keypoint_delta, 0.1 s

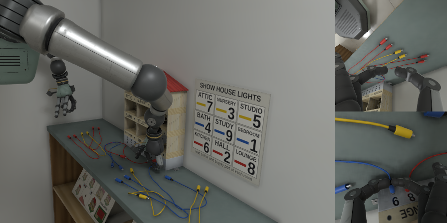R -39 526 1136, -1 97 26, -59 -21 78, 1, tips 0 -11 128, 23 88 139, 0 8 131, -23 89 140. L -480 410 1505, 25 97 -5, 17 1 99, 12, tips 0 16 129, 23 -101 130, 0 -14 130, -23 -102 129. Base. Camera 542, 1 25 97, 100 -4 0

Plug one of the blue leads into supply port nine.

R502501501499499505504501498t500503499i500494503m500494496r500496502 L500500500t500500500i500498499m500500500r500500500 B500500500
